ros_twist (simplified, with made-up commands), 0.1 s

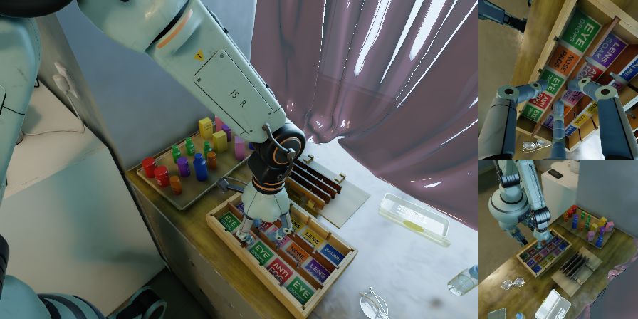R 362 -168 64, -10 1 -100, 98 -15 -10, 38, tips 0 -28 147, 24 13 146, -21 13 145. Base. Camera 102 -340 573, 55 48 -68, 64 -77 -3

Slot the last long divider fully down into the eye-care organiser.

twist: {linear: {x: 0.000, y: 0.001, z: -0.028}, angular: {x: 0.00, y: 0.00, z: 0.00}}
gripper: {position: 0.041}
thumb: {thumb_x: 0.000, thumb_y: 0.000, thumb_z: 0.000}
index: {index_x: 0.000, index_y: 0.000, index_z: 0.000}
middle: {middle_x: 0.000, middle_y: 0.000, middle_z: 0.000}
cmd_vel: {linear: {x: 0.000, y: 0.000}, angular: {z: 0.00}}
